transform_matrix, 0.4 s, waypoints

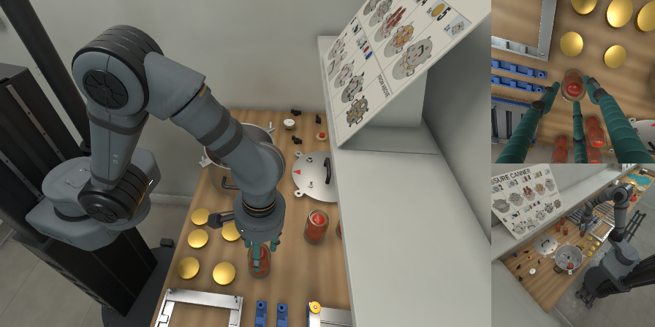R 502 37 98, 0 0 -100, -94 35 0, 57. Base. Camera 597 -248 712, -27 65 -72, 94 34 -4
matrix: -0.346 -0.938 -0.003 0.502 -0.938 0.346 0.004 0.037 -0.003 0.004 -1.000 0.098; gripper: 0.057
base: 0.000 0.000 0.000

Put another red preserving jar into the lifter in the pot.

matrix: -0.346 -0.938 -0.002 0.503 -0.938 0.346 0.004 0.037 -0.003 0.003 -1.000 0.109; gripper: 0.040
